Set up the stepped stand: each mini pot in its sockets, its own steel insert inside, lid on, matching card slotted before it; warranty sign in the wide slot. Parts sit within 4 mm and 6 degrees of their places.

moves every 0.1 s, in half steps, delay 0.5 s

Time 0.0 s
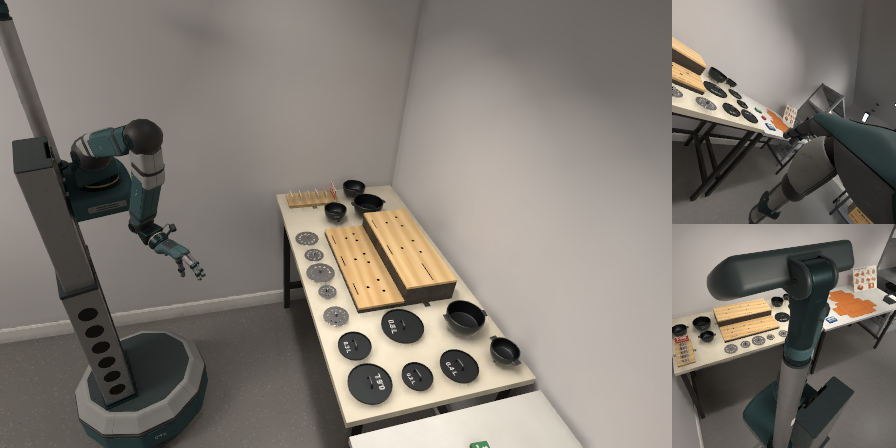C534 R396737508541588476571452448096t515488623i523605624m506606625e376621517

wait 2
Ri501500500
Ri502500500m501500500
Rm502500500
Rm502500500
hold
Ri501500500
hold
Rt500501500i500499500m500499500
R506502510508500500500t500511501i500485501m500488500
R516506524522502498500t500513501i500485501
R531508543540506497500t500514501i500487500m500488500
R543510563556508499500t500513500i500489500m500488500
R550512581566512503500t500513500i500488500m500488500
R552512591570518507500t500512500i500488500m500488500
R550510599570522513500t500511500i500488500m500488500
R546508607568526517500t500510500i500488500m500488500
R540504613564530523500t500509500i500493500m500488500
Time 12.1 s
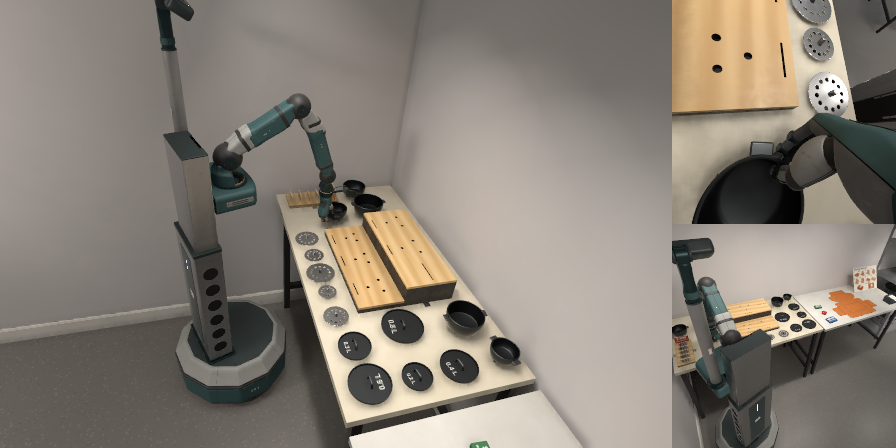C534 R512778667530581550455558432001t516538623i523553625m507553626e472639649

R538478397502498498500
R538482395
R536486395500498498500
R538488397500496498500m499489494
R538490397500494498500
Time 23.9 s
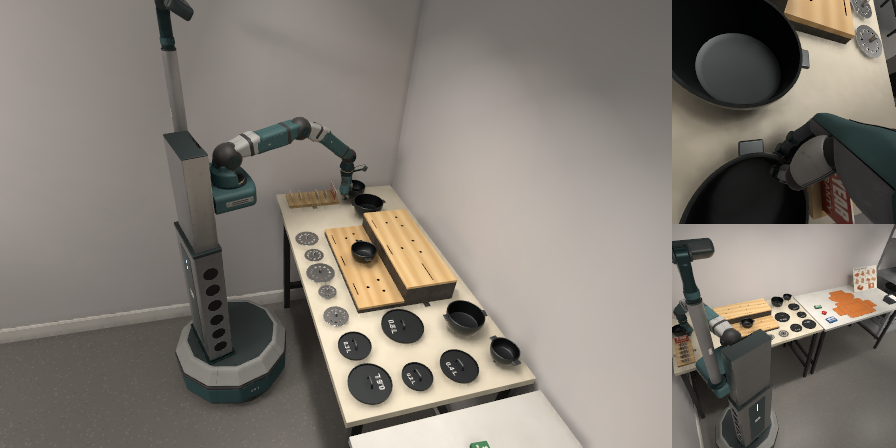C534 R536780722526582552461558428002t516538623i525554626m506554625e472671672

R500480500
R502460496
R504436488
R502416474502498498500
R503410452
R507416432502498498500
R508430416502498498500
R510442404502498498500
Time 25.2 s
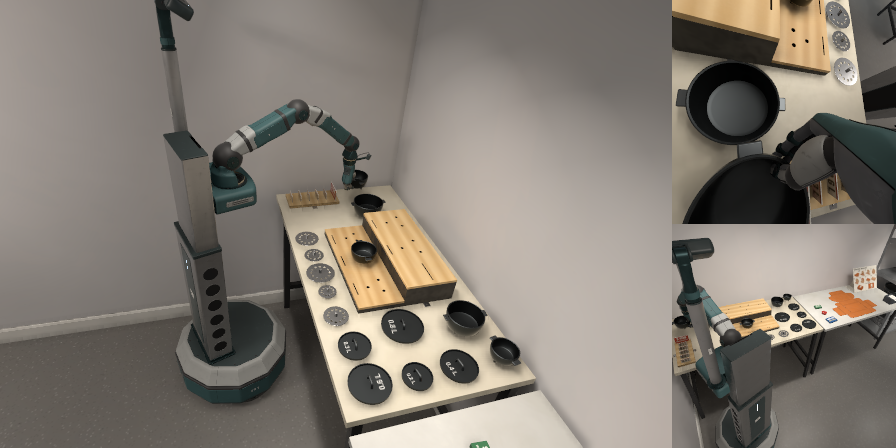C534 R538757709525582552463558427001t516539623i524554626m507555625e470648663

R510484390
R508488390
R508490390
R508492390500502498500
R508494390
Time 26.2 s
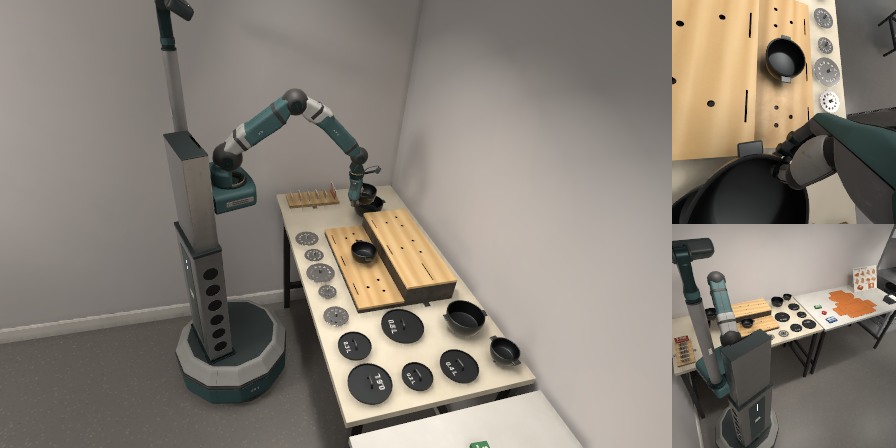C534 R543746651525581554463559428001t515538623i524554626m507555625e470630633

R508506390500502498500
R508506392
R508508392500502498500
R508510392
R508510390
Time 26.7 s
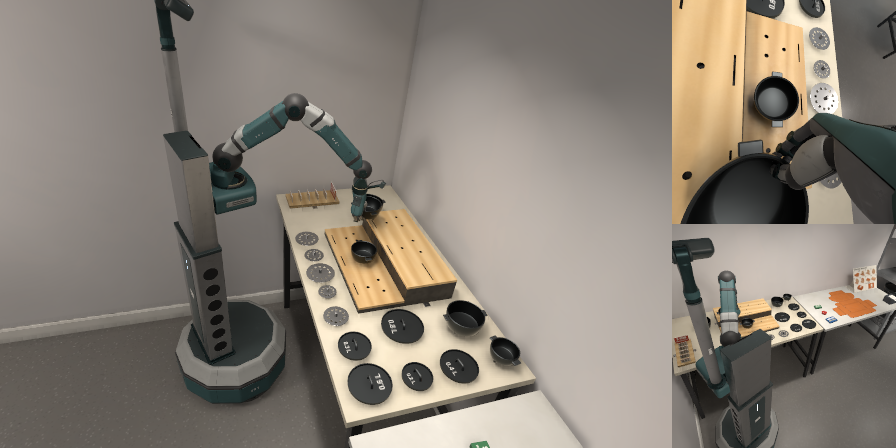C534 R545747622526580553462559429001t515538623i524554626m507555625e472630618

R508512392
R508516392500498498500
R508518394
R508520394500498498500
R508524394500498498500
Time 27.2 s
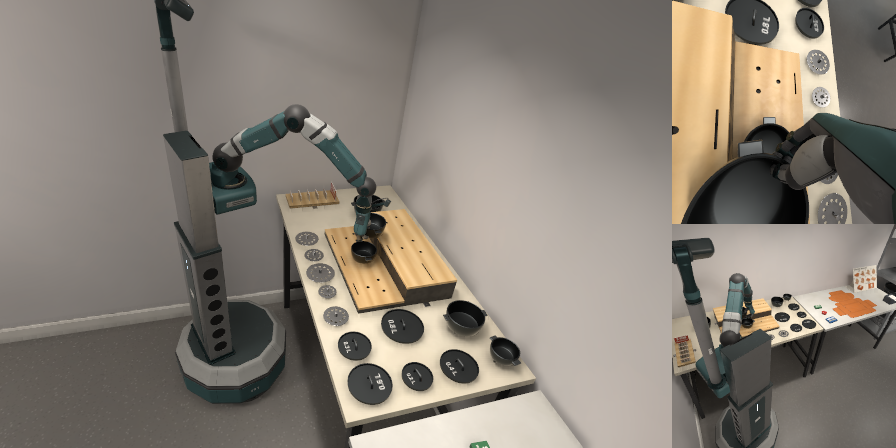C534 R548750593527580553461560430001t515538623i524554626m507555625e474636604

R508528396500496498500
R506534406500496498500
R505536420
R503536446500498498500
R503532472t501510497m499490495
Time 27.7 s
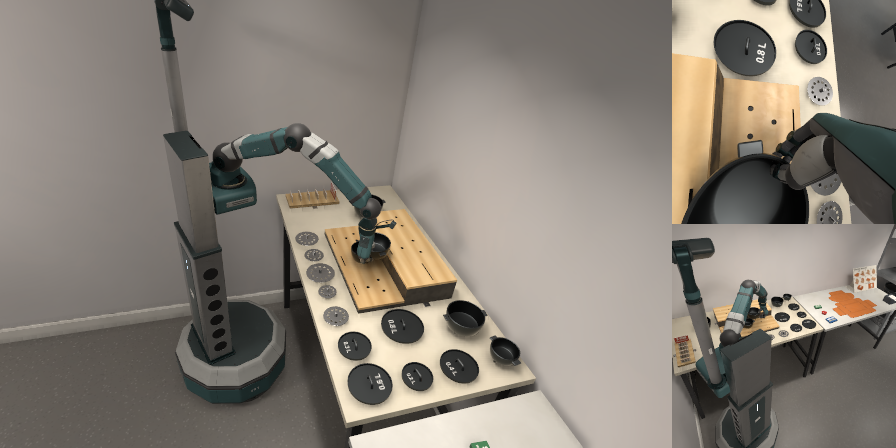C534 R550755564526580554462560429001t515538623i524554626m507555625e476648589

R502518490
hold
R498494500
hold
hold
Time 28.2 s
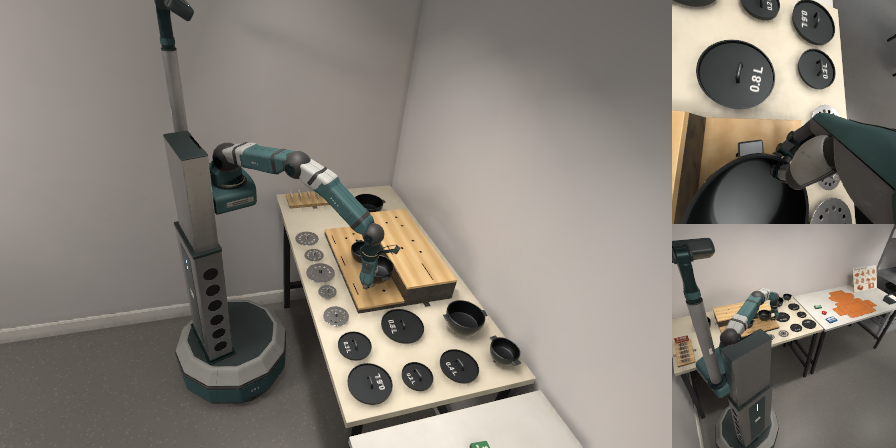C534 R552765541525580555465560428001t515538623i524555626m507555625e477667577

hold
R498494500502500498500
hold
R498492500
hold
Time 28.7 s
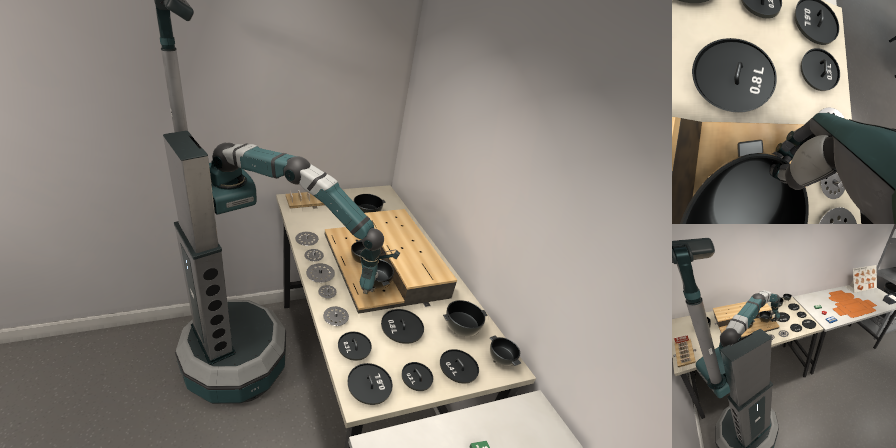C534 R552768540525580555465560428002t516538624i524554626m507555625e477671576

R498494500
hold
R498496500502502500500
R498498498504506500500
R498502498504510500500
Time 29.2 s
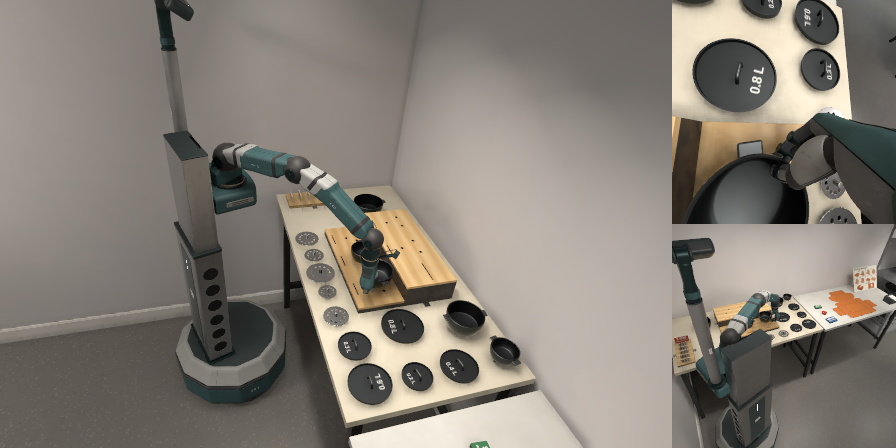C534 R552768540525580555465560428002t516538624i524554626m507555625e477670576

R496508498504512500500
R496512500502510500500
R496514500502506500500
R498514500
R498514498502502498500
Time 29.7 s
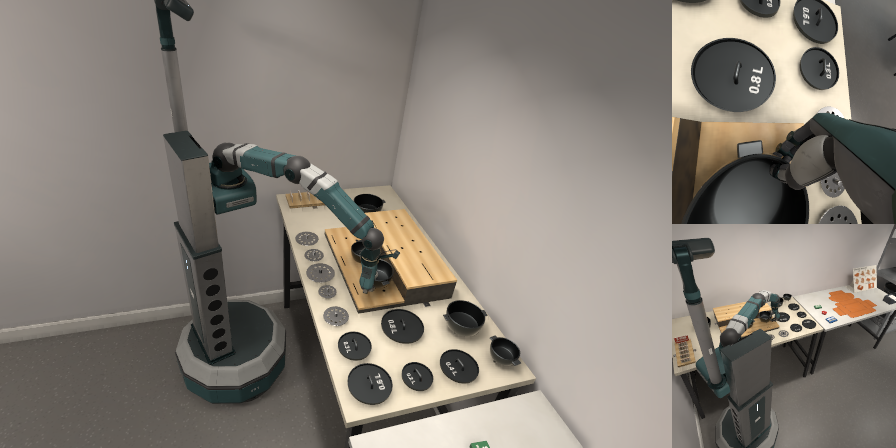C534 R552768540526580555464560429001t516538624i524554626m507555625e477670576

R498514498
R498512498
R498506500
R498502500
hold
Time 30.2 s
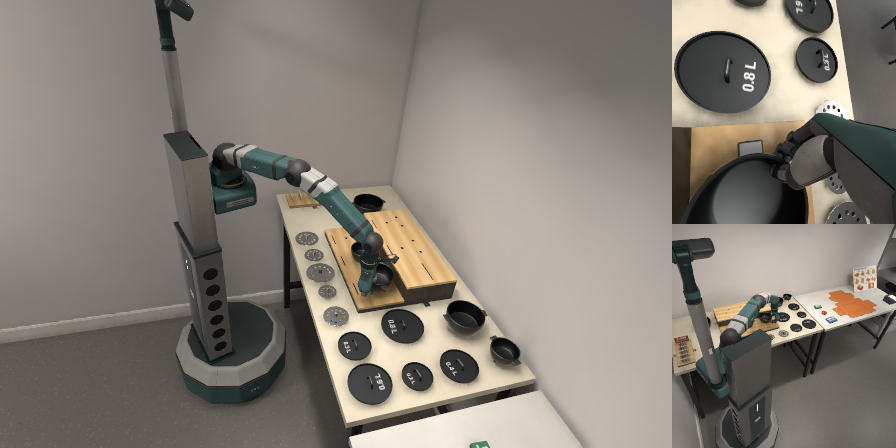C534 R552773540529580553458560432001t516538624i524554626m507555625e478674576

hold
R500504502500500500500t500505498i499496498m499496497
R500502502t500501500i500501500m500501500
Rt500498500i500503500m500503500
Rt500496500i500504500m501505501
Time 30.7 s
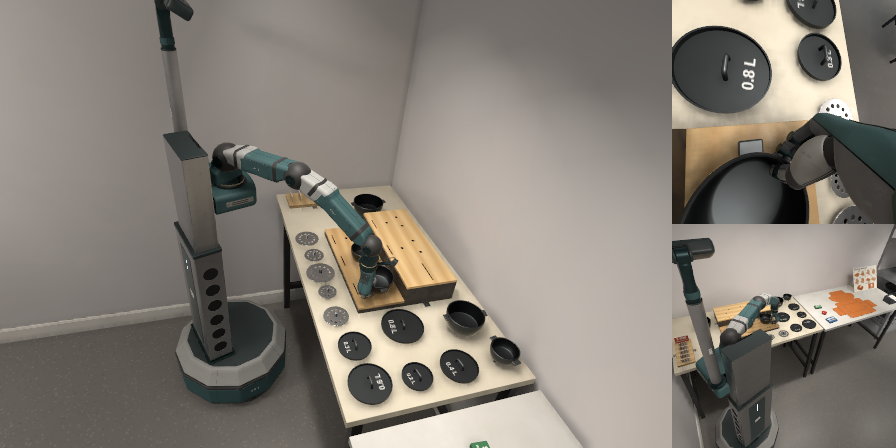C534 R552775540529580553458560432001t516538624i524553626m507554625e478676576

Rt500493500i501510501m500509501
R498496498t500492500i500508500
R496474494t500493500
R494452490t500494500i500504500m499506501
R498440488498498496500t500499500i500502500m499503500
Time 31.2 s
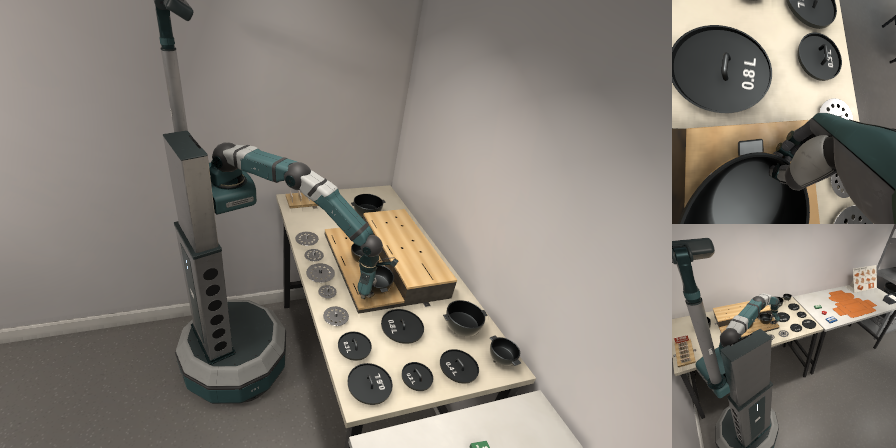C534 R552776540529580553458560432004t516536624i524555626m507555624e478676576

R500446484494494490500t500502500
R507468470484484478500
R515490454473472466500t500503500
R519504444461462459500
R523510438451458455500
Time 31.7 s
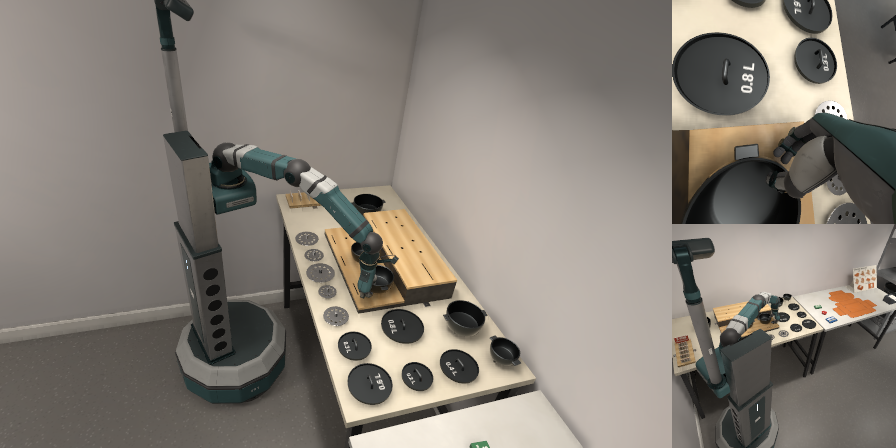C534 R551771539530580553458560432023t515526624i524564626m507564625e477672576

R523516436443460457500
R523518436437462459500
R523520436433466465500
R521522436429470469500
R521524438427474471500
